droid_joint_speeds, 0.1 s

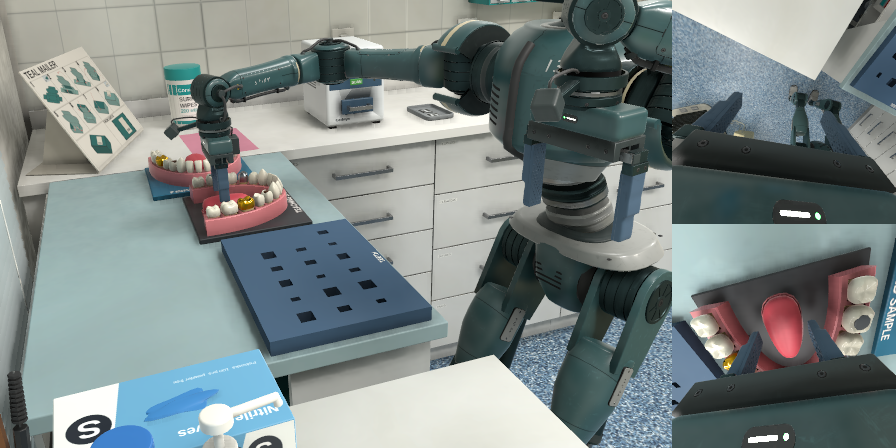R joints 87 65 -91 74 -90 87 22, 500 -468 60, 0 0 -100, -20 -98 0, 64. L joints 123 67 -98 108 -71 107 -138, 391 329 251, 0 0 -100, 0 -100 0, 110. Torso joints 417. Base. Camera 953 765 530, -47 -79 -40, -85 52 -3

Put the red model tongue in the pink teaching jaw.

[0.32, 0.00, 0.15, -0.01, 0.01, 0.46, -0.01, 0.42, 0.00, 0.00, 0.00, 0.00, 0.00, 0.00, 0.00, 0.00, 0.000, 0.000, 0.000, 0.00]
